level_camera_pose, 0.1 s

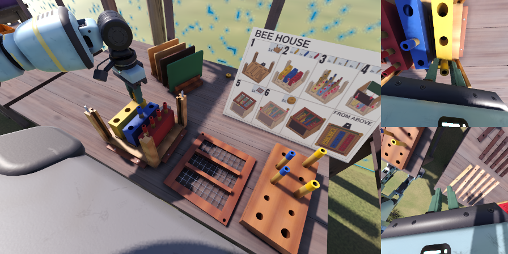R 471 181 28, 0 100 0, 96 1 29, 14. L -183 380 431, -1 100 -1, -73 0 69, 28. Base. Head 29 52. Camera 482, 0 78 62, 100 0 0
R618545257500600500596501529014 L454595358499600499427500569028 B500500500 E500500

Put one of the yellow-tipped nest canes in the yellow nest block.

L454595358499600499427500569032
